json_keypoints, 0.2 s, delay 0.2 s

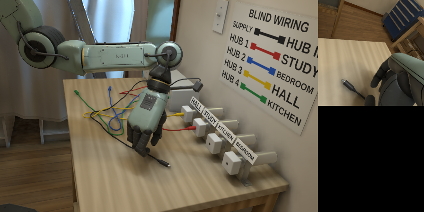R 545 -282 874, 10 10 -99, -75 -65 -13, 9, tips 22 37 128, 24 77 131, 8 53 89, -14 48 79. Base. Camera 314 -866 1315, 35 83 -44, 94 -34 11
{"arm": {"points": [533.5, -293.1, 993.2, 555.7, -272.3, 876.2, 534.1, -291.1, 872.4], "thumb": [22.0, 36.6, 128.2], "index": [23.6, 76.5, 130.6], "middle": [7.9, 52.6, 89.3], "ring": [-13.6, 48.5, 79.2]}, "base": [0.0, 0.0, 0.000]}

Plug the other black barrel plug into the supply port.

{"arm": {"points": [537.8, -293.3, 989.7, 559.3, -275.1, 872.2, 537.5, -293.6, 868.9], "thumb": [21.6, 36.4, 128.1], "index": [23.6, 77.1, 130.7], "middle": [7.9, 52.9, 89.1], "ring": [-13.7, 49.0, 78.7]}}
